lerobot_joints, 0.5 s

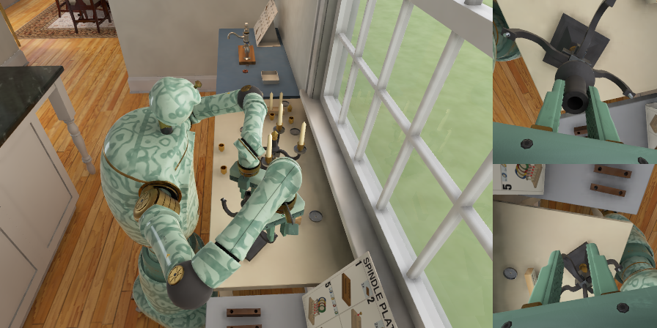R joints 138 65 -95 107 -125 148 54, 411 -340 338, 0 0 -100, -92 -38 0, 28. L joints 121 -9 -86 89 -105 111 -56, 348 -127 245, 0 0 -100, 88 -48 0, 25. Torso joints 270. Base. Camera 308 -816 1023, 4 74 -68, 100 -5 0
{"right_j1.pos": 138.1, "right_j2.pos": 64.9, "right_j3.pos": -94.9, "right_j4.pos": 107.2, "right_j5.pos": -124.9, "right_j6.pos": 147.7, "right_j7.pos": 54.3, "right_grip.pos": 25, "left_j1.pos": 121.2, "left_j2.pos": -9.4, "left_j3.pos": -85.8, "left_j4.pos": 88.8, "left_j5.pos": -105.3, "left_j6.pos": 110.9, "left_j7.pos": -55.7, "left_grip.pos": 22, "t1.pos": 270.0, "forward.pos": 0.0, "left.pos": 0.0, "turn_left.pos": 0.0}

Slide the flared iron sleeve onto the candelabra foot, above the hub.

{"right_j1.pos": 138.1, "right_j2.pos": 64.9, "right_j3.pos": -94.8, "right_j4.pos": 107.2, "right_j5.pos": -124.9, "right_j6.pos": 147.7, "right_j7.pos": 54.3, "right_grip.pos": 25, "left_j1.pos": 117.2, "left_j2.pos": -10.2, "left_j3.pos": -88.3, "left_j4.pos": 90.8, "left_j5.pos": -107.5, "left_j6.pos": 107.2, "left_j7.pos": -51.9, "left_grip.pos": 13, "t1.pos": 270.0, "forward.pos": 0.1, "left.pos": -0.2, "turn_left.pos": 0.0}
